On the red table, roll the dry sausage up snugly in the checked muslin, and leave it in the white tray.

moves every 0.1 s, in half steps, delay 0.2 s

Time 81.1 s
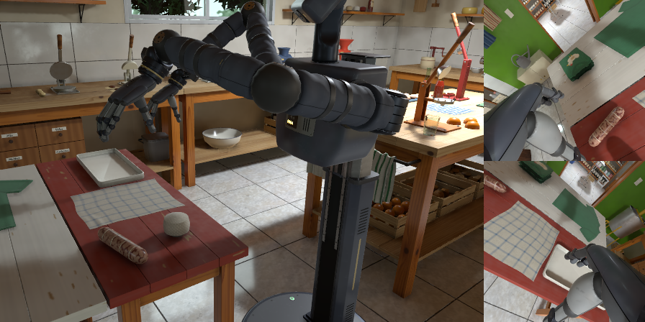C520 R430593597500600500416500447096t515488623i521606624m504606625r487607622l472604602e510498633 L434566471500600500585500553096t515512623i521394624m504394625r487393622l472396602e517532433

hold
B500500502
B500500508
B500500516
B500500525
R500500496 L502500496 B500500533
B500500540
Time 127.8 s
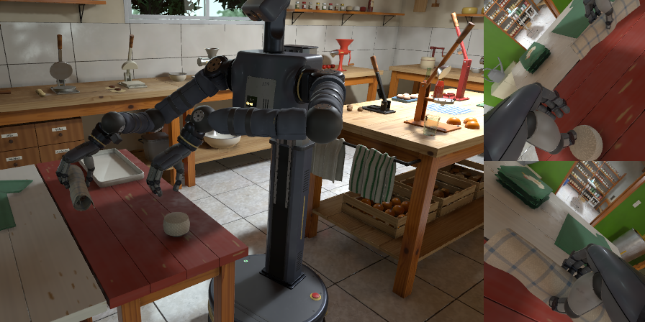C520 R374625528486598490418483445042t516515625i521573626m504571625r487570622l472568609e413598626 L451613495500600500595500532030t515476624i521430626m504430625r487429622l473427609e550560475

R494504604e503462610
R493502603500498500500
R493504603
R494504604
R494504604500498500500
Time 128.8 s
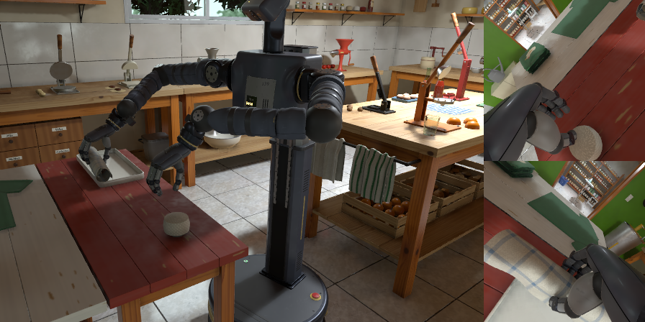C520 R369627583485598489420482443042t516515625i521573626m504571625r487570622l472568609e415556676 L451613496500600500595500532030t515476624i521430626m504430625r487429622l473427609e550560475

R495502593
R496502575
R498502556
R498502530
R501500509
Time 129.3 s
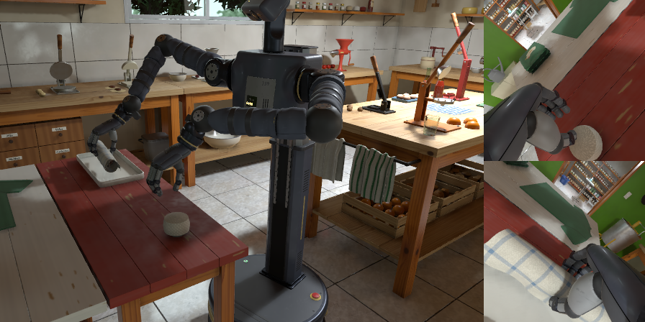C520 R368628607486598489421482441042t516515625i521573626m504571625r487570622l472568609e421530679 L451613496500600500595500532030t515476624i521430626m504430625r487429622l473427609e550559475

hold
hold
hold
R500498500500498500500
hold
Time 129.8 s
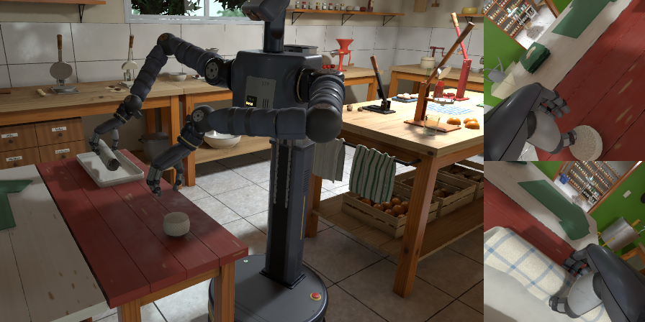C520 R367628611486598490421483441042t516515625i521573626m504571625r487569622l472568609e422530680 L451613496500600500595500532030t515476624i521430626m504430625r487429622l473427609e550559475

hold
hold
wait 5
R500514500
R498530499
R498540499
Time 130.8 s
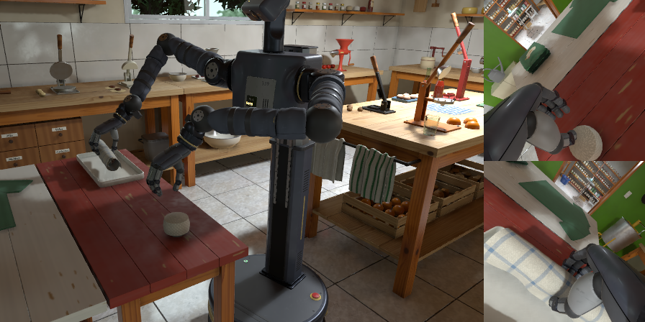C520 R367629611486598489422483441042t516515625i521573626m504571625r487569622l472568609e422530680 L451613496500600500595500532030t515476624i521430626m504430625r487429622l473427609e550559475

R497540501
R508532506500502500500
R517520512
R517512512
R513510510
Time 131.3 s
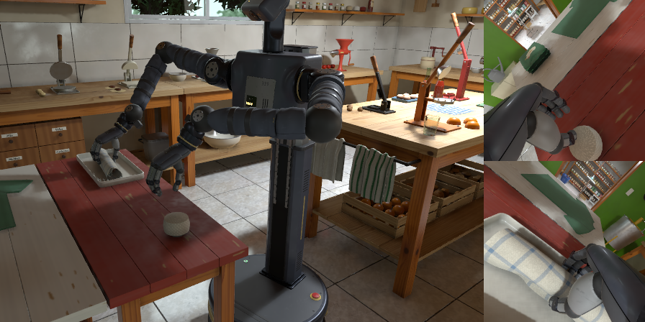C520 R368639611486599489421483441042t516515625i521573626m504571625r487569622l472568609e420538680 L450613496500600500595500532030t515476624i521430626m504430625r487429622l473427609e550559475

R508506506
hold
hold
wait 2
R502502501t500521496i500490498m500495499r500497499
Rt499513498i500496499m500501500r500503500l500506501
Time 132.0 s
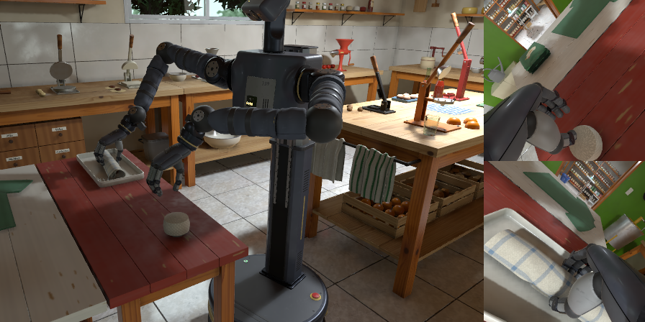C520 R370641613486598490421483441041t516516625i521573626m504571625r487569622l472568609e421539681 L451613496500600500595500532030t515476624i521430626m504430625r487429622l473427609e550559475

Rt499501500i500506500m500509500r500511500l500513501
Rt499494500i500511500m500513500r501512500l500515500
Rt499491500i500510500m500512500r500512499l501511499
Rm500506500l501508499
hold
Rt500499500r500501500
R500494500t500498500i500502500m500502500r500502500l500502500
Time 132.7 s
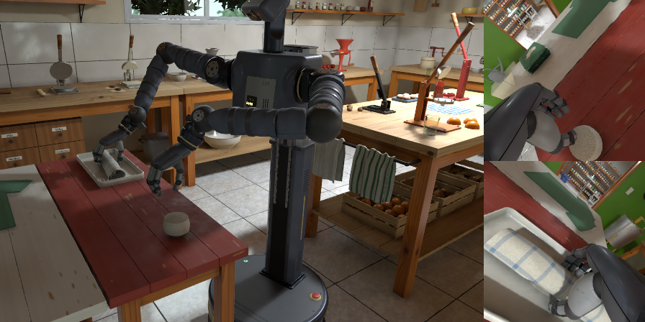C520 R370641613486599490421483441060t515510625i521584626m504585625r487584621l473585610e421539681 L451613496500600500595500532030t515476624i521430626m504430625r487429622l473427609e550559475

R500476500
R500458500t500496500i500504500m500504500r500504500l500502499
R502446501t500497500l500502499
R504438502t500495500i500504500m500505500r500505500l500504498
R507432503e523432497
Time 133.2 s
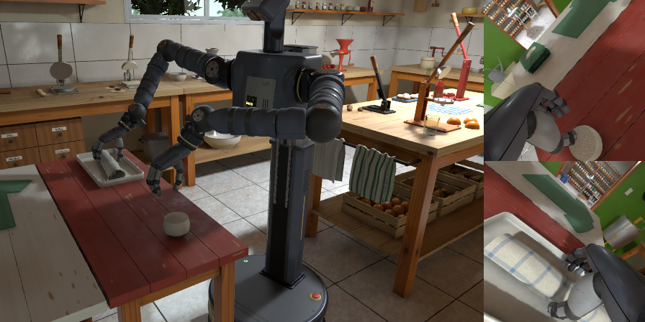C520 R370636613486598490421483441065t515507625i521587626m504587625r487587621l473589609e422535682 L451613496500600500595500532030t515476624i521430626m504430625r487429622l473427609e550559475

R512426507t500495500i500505500m500505500r500505500l499507498e530426496
R519422512r500504500l499507498e541422496
R520420513t500496500i500504500m500504500r500504500l499507497e547426496
R518432510e543438497
R512452507e532456496
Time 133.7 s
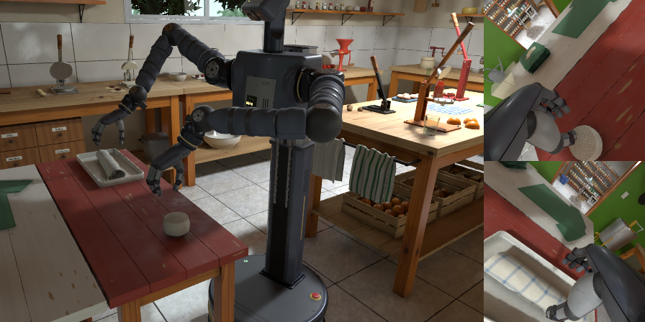C520 R373618615486598490421483441078t515500625i521593626m504593625r487594621l473592608e429517681 L451613496500600500595500532030t515476624i521430626m504430625r487429622l473427609e550559475

R507478505l501500500e517478496
Rl500499501
hold
Rl500501500
R500500500
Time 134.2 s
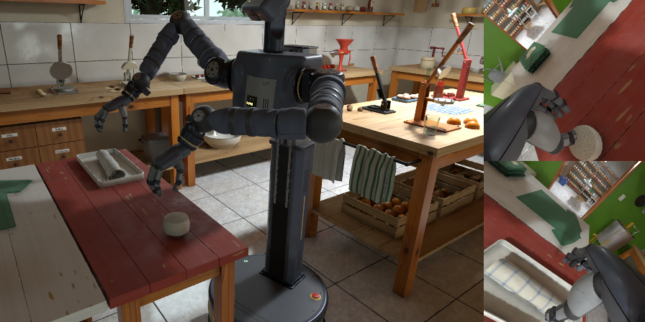C520 R376607616486598490421483441083t515498625i521595626m504596625r487596621l473596606e436508680 L451613496500600500595500532030t515476624i521430626m504430625r487429622l473427609e550559475

hold
hold
hold
hold
hold
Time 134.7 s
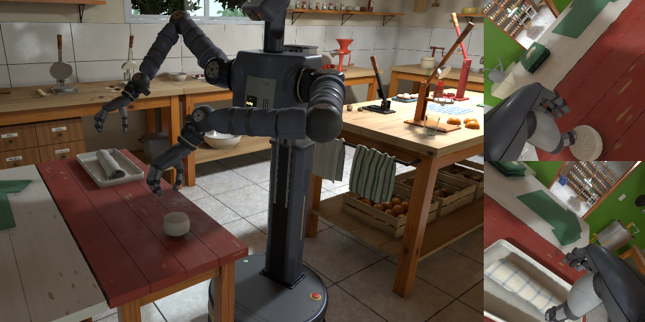C520 R375607616486599490421483441083t515498625i521595626m504596625r487596621l473596606e436508680 L451613496500600500595500532030t515476624i521430626m504430625r487429622l473427609e550559475

hold
hold
hold
hold
hold
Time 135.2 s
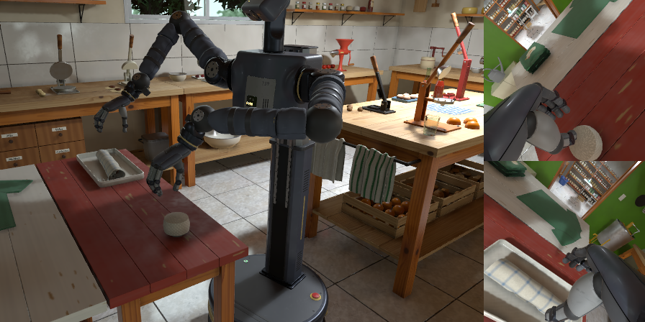C520 R375607617486599490421483441083t515498625i521595626m504596625r487596621l473596606e436508680 L451613496500600500595500532030t515476624i521430626m504430625r487429622l473427609e550559475

done
